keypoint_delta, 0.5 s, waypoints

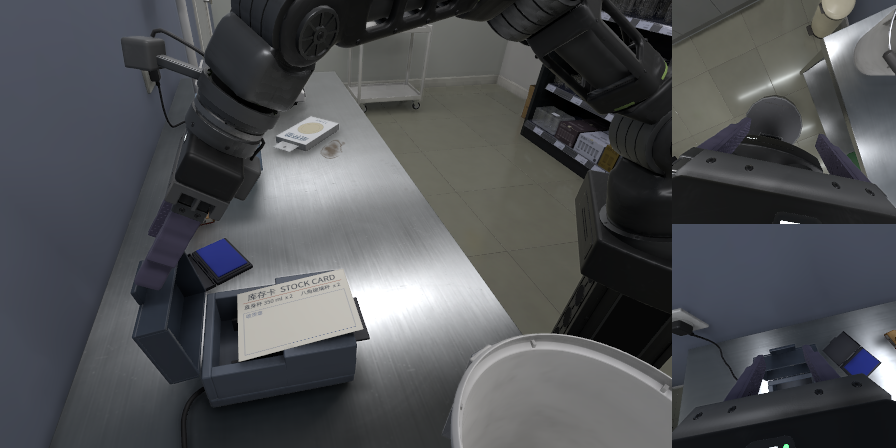R -179 263 299, -55 83 -12, -20 0 98, 64. L 532 195 231, 0 100 0, -91 0 41, 110. Camera 468, 1 60 80, 100 -1 0

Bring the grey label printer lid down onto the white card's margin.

R489518496498499500498499500 L500500500
